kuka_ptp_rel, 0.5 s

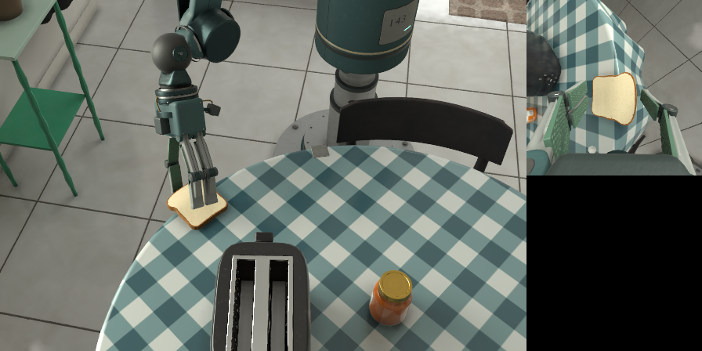R joints 80 47 162 30 69 1, 314 -768 28, 53 -26 -81, -85 -13 -51, 114. Torso joints 188. Camera 1060 -1045 1081, -52 33 -79, 55 83 -2

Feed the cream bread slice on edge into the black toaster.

PTP_REL {A1 7.48, A2 7.44, A3 3.08, A4 20.32, A5 8.77, A6 -4.83}
GRIP(70.4)
